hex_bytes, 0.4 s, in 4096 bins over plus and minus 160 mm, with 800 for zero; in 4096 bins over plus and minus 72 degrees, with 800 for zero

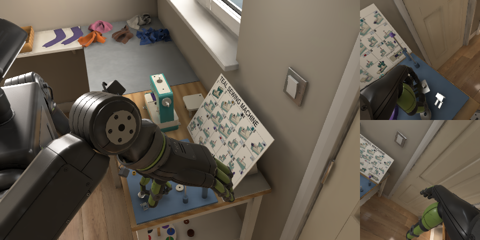R 7 419 311, 0 100 0, 96 0 29, 96, tips 15 -12 123, 21 106 124, 4 106 125, -13 107 122, -28 104 102. L -96 899 656, -1 98 -20, -100 -1 -1, 17, tips 17 -23 107, 17 -68 108, 7 -43 65, -9 -41 57, -21 -40 52. Base. Camera 930, -1 64 77, 100 1 0

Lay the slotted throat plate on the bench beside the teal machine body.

8088027FF8008008000008008008008008008008008008008008008008008008004419926317E08078C1F938008008008008008008007F37ED7F97E27F3800800800800800800
